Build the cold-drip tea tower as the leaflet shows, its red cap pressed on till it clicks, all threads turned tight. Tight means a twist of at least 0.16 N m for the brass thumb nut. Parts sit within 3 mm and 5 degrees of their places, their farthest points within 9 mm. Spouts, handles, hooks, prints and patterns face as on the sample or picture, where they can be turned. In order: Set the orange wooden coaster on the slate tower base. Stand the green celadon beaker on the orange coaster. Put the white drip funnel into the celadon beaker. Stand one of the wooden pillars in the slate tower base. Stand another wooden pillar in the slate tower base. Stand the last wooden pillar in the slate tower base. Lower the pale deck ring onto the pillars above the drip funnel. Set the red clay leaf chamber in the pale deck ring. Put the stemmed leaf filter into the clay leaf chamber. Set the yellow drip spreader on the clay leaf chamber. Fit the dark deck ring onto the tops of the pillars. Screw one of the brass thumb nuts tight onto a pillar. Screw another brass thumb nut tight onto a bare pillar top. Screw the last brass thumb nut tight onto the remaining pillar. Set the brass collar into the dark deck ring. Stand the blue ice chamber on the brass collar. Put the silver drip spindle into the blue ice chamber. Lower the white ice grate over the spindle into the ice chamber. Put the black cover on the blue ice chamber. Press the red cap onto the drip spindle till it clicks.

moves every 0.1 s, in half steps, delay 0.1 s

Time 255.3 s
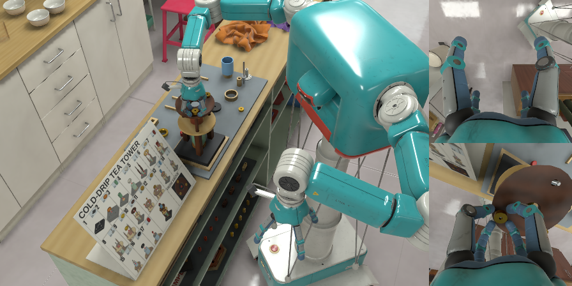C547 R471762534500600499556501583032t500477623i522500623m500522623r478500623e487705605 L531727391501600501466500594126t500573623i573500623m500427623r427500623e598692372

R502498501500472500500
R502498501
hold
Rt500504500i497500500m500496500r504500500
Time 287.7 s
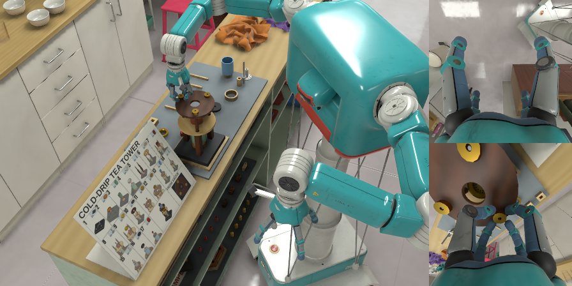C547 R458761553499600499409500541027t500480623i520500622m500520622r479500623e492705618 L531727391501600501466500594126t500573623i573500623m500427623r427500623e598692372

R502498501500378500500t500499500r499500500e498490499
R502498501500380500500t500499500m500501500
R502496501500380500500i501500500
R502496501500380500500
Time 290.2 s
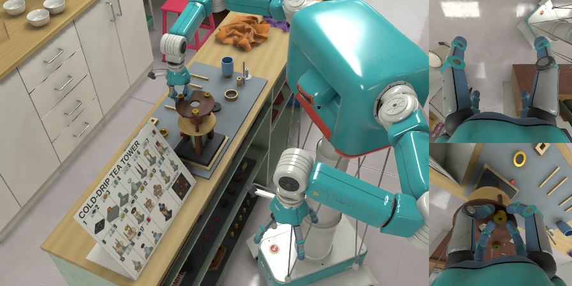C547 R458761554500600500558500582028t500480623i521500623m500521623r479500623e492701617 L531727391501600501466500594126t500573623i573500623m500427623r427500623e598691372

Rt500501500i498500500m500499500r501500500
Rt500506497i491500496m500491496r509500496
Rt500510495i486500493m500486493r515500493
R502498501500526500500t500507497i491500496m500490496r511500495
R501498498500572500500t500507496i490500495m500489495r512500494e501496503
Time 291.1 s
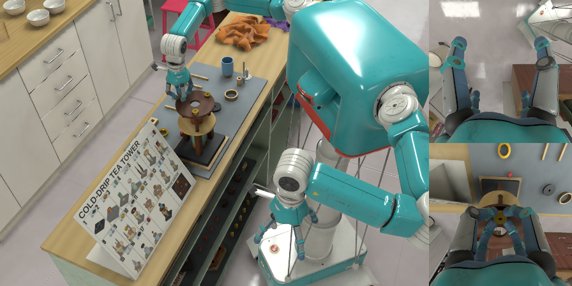C547 R458761554500600499596500527019t500485622i515500622m500517622r483500622e492701617 L531727391501600501466500594126t500573623i573500623m500427623r427500623e598691372

R500496500500622500500t500511494i484500491m500483490r518500490
R500496500500622500500t500512494i483500491m500481490r519500490e501498503
R502496501500622500500t500512493i482500490r520500489
R502496501500622500500t500514493i480500489m500480489r521500488
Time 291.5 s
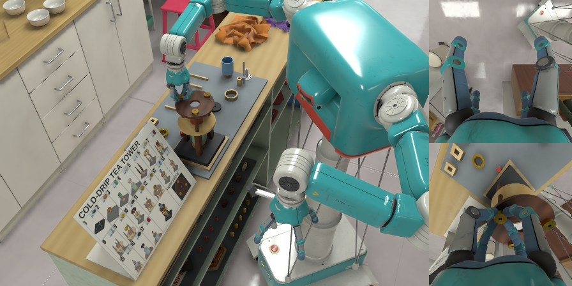C547 R458761553500600499582499442018t500485622i515500622m500516622r484500622e492702618 L531727391501600501466500594126t500573623i573500623m500427623r427500623e598692372

R502498501500622500500i480500488m500480488
R500496500502622501500t500514492m500479488
R500496500500622500500e500502500
R500498500500622500500
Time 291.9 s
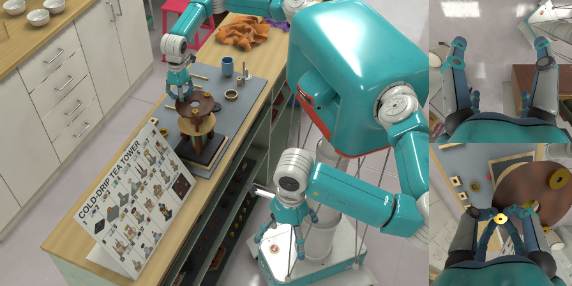C547 R458761553499600499506499400018t500485622i515500622m500516622r484500622e492703618 L531727391501600501466500594126t500573623i573500623m500427623r427500623e598692372

R502498501500622500500
R502498501500622500500
R502496501500622500500e501498503
R502496501500622500500
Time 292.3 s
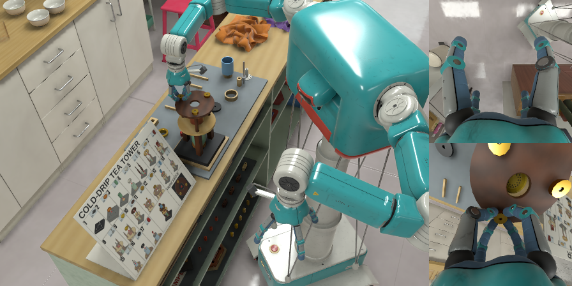C547 R458761553499600499426499433017t500485622i515500622m500516622r484500622e492704618 L531727391501600501466500594126t500573623i573500623m500427623r427500623e598692372

R500498500500622500500
R500498500500622500500
R502496501500622500500
R501498503500622500500e499502497
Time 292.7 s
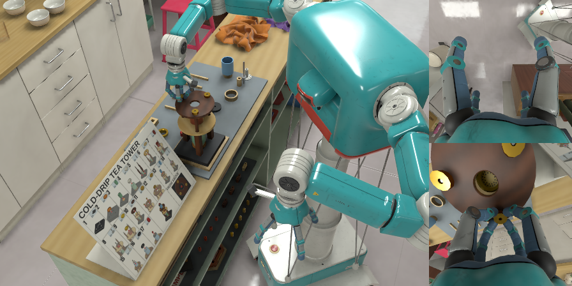C547 R458762553499600499401499516017t500485622i515500621m500516622r484500622e492705617 L531727391501600501466500594126t500573623i573500623m500427623r427500623e598692372

R502498501500622500500
R502496501500622500500
R502498501500622500500
R502498501500622500500
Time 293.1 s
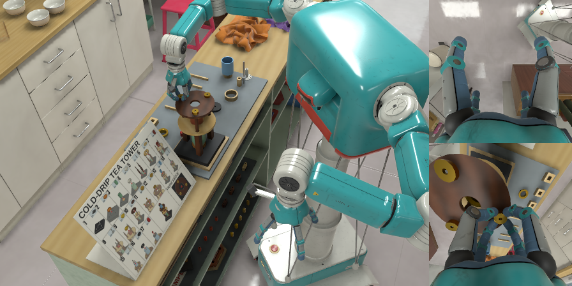C547 R458762553500600499450500587017t500485622i515500621m500516622r484500622e492706617 L531727391501600501466500594126t500573623i573500623m500427623r427500623e598692372

R502496501500594500500e500500500
R502498501500548500500
hold
hold
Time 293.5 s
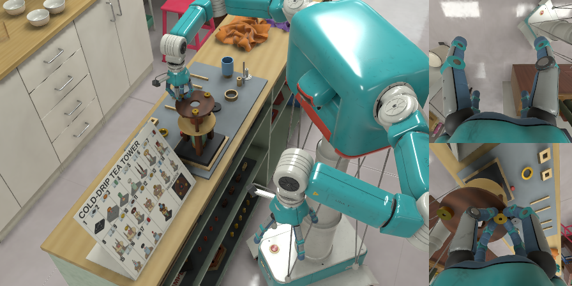C547 R458762553500600499513501599017t500485622i515500621m500516622r484500622e492707618 L531727391501600501466500594126t500573623i573500623m500427623r427500623e598692372

R502496501500492500500t500510495i485500492m500484492r516500492
R502496501500478500500t500504499i495500498m500494498r506500498
R500496500500440500500t500499500i501500500m500501500r499500500
R502496501500402500500t500498500i502500500m500502500r498500500
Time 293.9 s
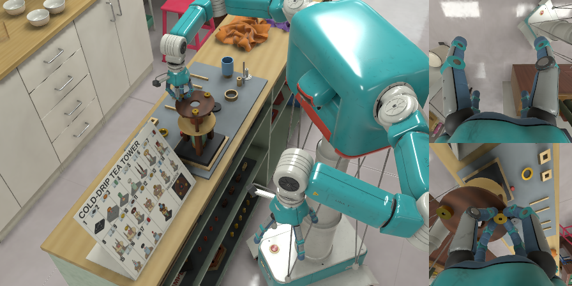C547 R458761553500600499507501600018t500485622i515500622m500516622r484500622e492706618 L531727391501600501466500594126t500573623i573500623m500427623r427500623e598692372

R502498501499384502500t500497499i503500499m500503499r498500499
R502498501499380502500r498500499
R502496501500380500500i502500500
R502496501500380500500t500498501i502500501m500501501e498488499
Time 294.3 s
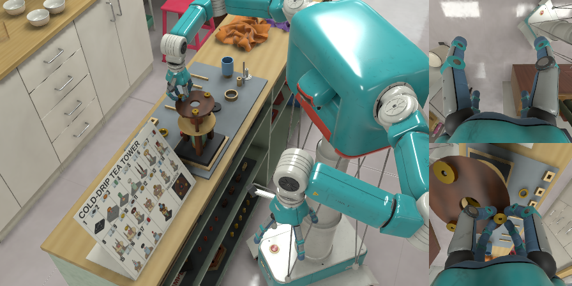C547 R458761553499600499435500576024t500482622i518500621m500519622r481500622e492706618 L531727391501600501466500594126t500573623i573500623m500427623r427500623e598692372

R502498501500380500500t500498501i503500501m500502501r498500501
R502496501500380500500t500497501i503500501m500502501r498500501
R502496501500378500500m500502501r498500501
R500498500500380500500i502500501
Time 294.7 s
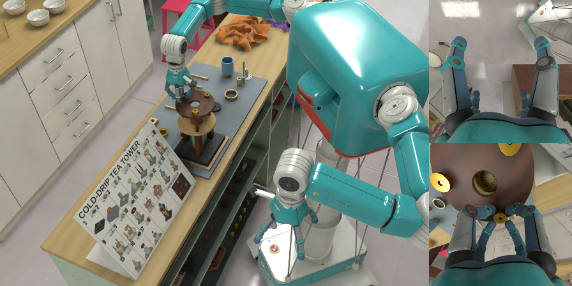C547 R458761553499600499400499498028t500479623i521500622m500521622r479500622e492704618 L531727391501600501466500594126t500573623i573500623m500427623r427500623e598692372

R502498501500380500500
R502498501500380500500
R502496501500380500500e498488499
R502496501500380500500
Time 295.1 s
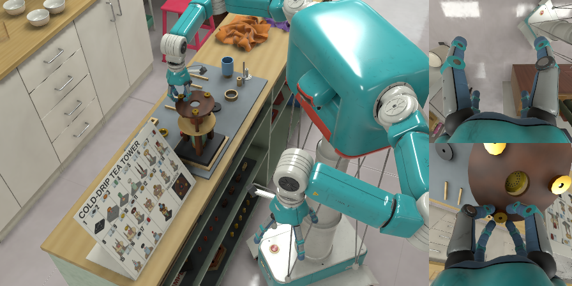C547 R458761554499600499439499421031t500478623i522500623m500522623r478500623e492704618 L531727391501600501466500594126t500573623i573500623m500427623r427500623e598692372

R502496501500380500500
R502498501500380500500
R502498501500380500500
R502498501500380500500
